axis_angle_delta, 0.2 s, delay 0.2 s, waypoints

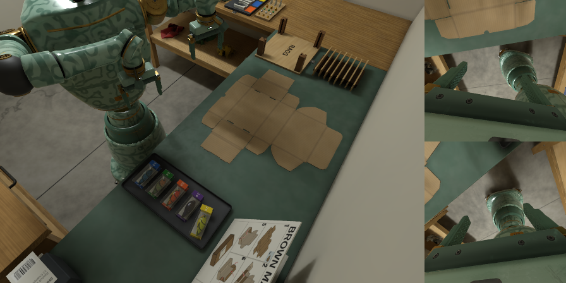R 343 52 168, 0 0 -100, 0 -100 0, 110. L 291 346 219, 0 0 -100, 0 -100 0, 110. Base. Camera 1011 -78 817, -48 30 -82, 53 85 0

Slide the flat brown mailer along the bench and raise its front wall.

right position: 0.1 0.4 -0.1; rotation: -0.96 0.30 0.00 0.3
left position: 0.1 0.4 -0.2; rotation: -0.95 0.30 0.00 0.3
base: 3.0 6.8 8.5
